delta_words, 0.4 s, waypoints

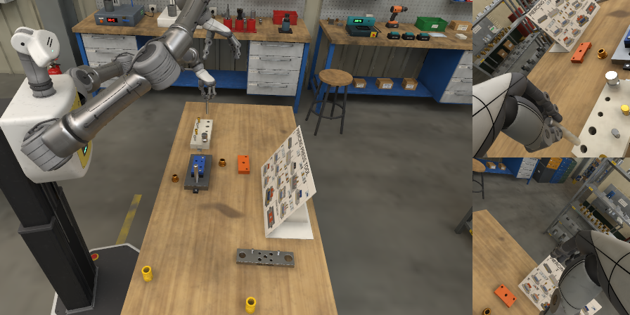R -47 458 1187, 0 100 0, 97 0 24, 104, tips 9 -10 133, 25 112 135, 7 113 135, -11 113 131. L -131 836 1552, 0 100 0, -85 0 52, 6, tips 16 -38 134, 26 -59 136, 7 -61 135, -11 -45 62. Base. Camera 1031, 2 63 78, 100 -3 0

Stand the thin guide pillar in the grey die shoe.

R away 1 tipaway 0 L left 3 up 32 near 86 tipaway 0 close 6t501484495i498509497m499507497r500500499 B500500501
